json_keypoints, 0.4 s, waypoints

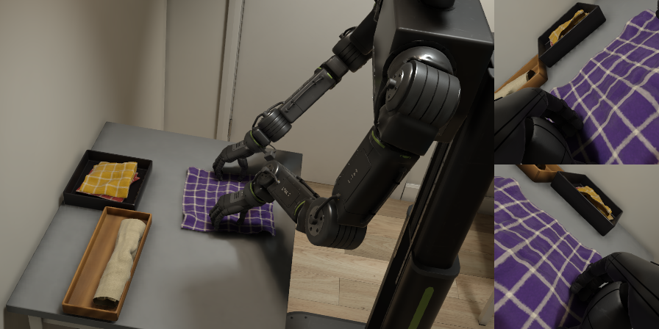R 405 -192 13, 2 6 -100, 99 14 2, 40, tips 12 13 104, 18 65 105, 3 66 105, -11 66 102, -23 67 92. L 381 -25 13, 3 -5 -100, -100 -9 -3, 39, tips 13 -13 105, 18 -65 106, 3 -65 105, -11 -66 102, -23 -68 92. Base. Camera 286 1093 1111, 5 -78 -63, -98 -15 11
{"right": {"points": [403.4, -199.1, 132.6, 375.7, -195.8, 12.1, 434.8, -187.7, 13.5], "thumb": [12.5, 13.3, 104.2], "index": [17.6, 65.3, 105.1], "middle": [2.9, 65.7, 105.3], "ring": [-10.8, 65.6, 102.3], "little": [-23.3, 67.2, 92.1]}, "left": {"points": [377.5, -19.4, 133.0, 351.5, -27.6, 12.4, 410.6, -22.1, 13.9], "thumb": [12.6, -13.3, 104.6], "index": [17.7, -65.1, 105.7], "middle": [3.4, -65.4, 105.3], "ring": [-10.6, -65.8, 102.1], "little": [-23.2, -67.6, 92.2]}, "base": [0.0, 0.0, 0.000]}

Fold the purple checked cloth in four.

{"right": {"points": [402.7, -199.1, 129.5, 383.9, -194.6, 9.3, 425.2, -189.0, 10.3], "thumb": [13.7, 28.7, 102.1], "index": [17.6, 57.2, 104.6], "middle": [3.9, 61.6, 104.7], "ring": [-10.8, 59.6, 102.3], "little": [-23.3, 62.7, 92.1]}, "left": {"points": [377.8, -19.0, 129.5, 360.5, -26.4, 9.1, 402.2, -22.5, 10.2], "thumb": [13.5, -27.8, 102.0], "index": [17.7, -56.8, 104.2], "middle": [3.4, -61.3, 104.3], "ring": [-10.6, -58.8, 102.1], "little": [-23.2, -60.6, 92.2]}}
